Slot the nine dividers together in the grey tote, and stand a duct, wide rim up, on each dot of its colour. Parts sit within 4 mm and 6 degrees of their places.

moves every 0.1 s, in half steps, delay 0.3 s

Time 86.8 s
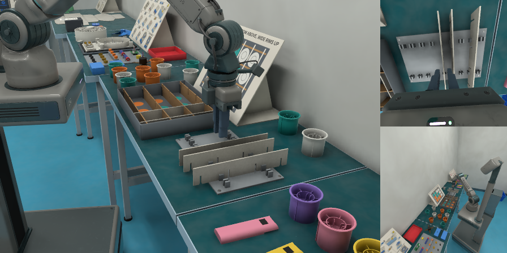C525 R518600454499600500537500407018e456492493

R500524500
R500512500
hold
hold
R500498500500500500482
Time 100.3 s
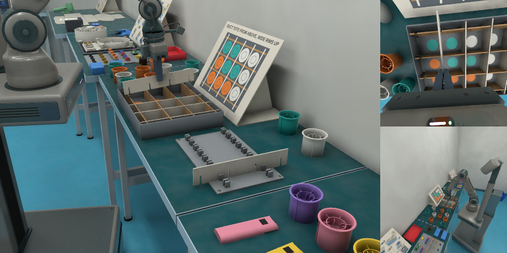C525 R473594544507600503537500407002e422461536

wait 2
R502510500
R502522500
R498526498
R492520497
R492516497
R498516498
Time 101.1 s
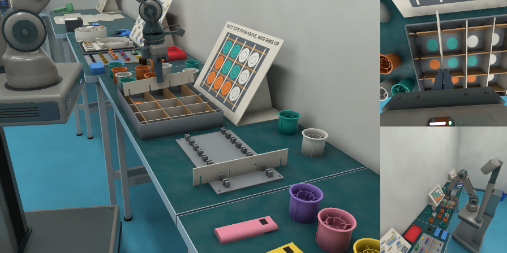C525 R473596544506600503537500407002e424463536

R498520498498500504500
R500524500497500506500e522516519
R500530500497500506500e527522523
R500534500497500506500
R502532500497500506500
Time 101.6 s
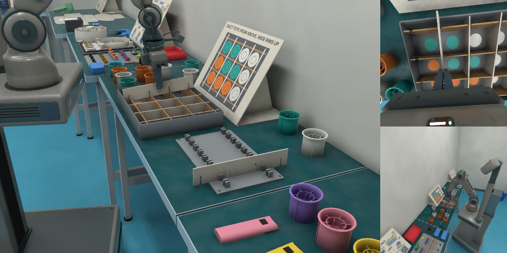C525 R472601544506600502537500407002e427465537

R500528500
R500518500500500502500
R500508500
R502504500
hold
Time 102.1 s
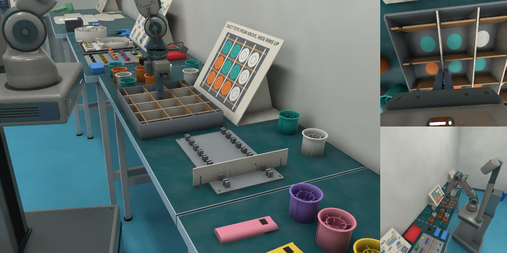C525 R473609544500600500537500407002e435471542

hold
R500504500500500500511
hold
hold
hold
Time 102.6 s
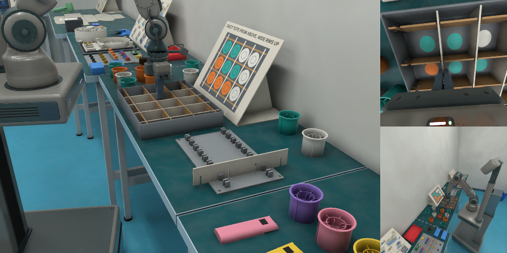C525 R472610544499600500537500407002e436471542

hold
hold
R500476500
R500450500
R502420498
R505408489500500500505
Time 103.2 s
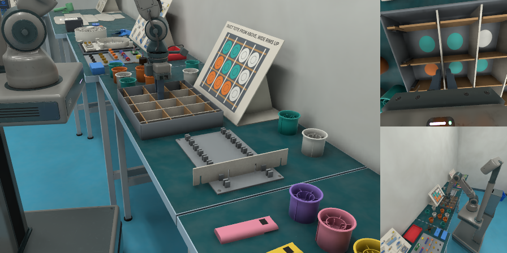C525 R472610544499600500537500407013e436472542

R519418459
R531442426
R541470404
R544488398
R544498398
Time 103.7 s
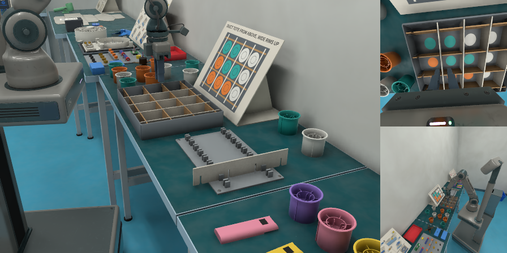C525 R474592541500600500537500407018e423462537

R544502398
R544502396
R544502396
R546500398
R544502398
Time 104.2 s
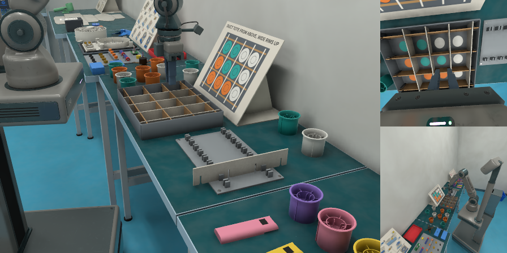C525 R485588515499600500537501407018e428463526

R544502398e540528463
R544502396
R544500398
R544502398
R544502398
